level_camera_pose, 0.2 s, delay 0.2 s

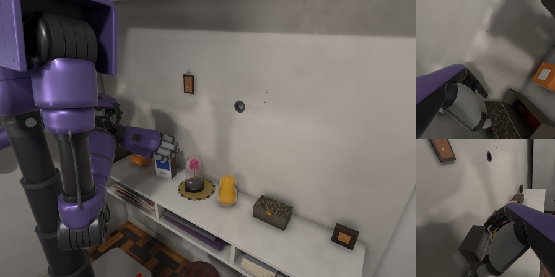R -242 585 1140, 25 64 73, 95 0 -33, 134, tips 26 2 218, 37 162 219, 7 162 219, -22 163 213, -49 165 188. L -593 562 1382, -13 90 42, -69 22 -69, 34, tips 27 -40 218, 26 -125 220, 11 -76 129, -17 -70 116, -37 -68 105. Camera 800, 0 43 90, 100 -1 0
R439646535525564573595500467134t500500500i500500500m500500500r500500500l500500500 L352641595487590542431522431034t500500500i500500500m500500500r500500500l500500500

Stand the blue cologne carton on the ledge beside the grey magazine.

R436629520515557581598499482135 L352640595487590542431522431035i500501500m500499500r500499499
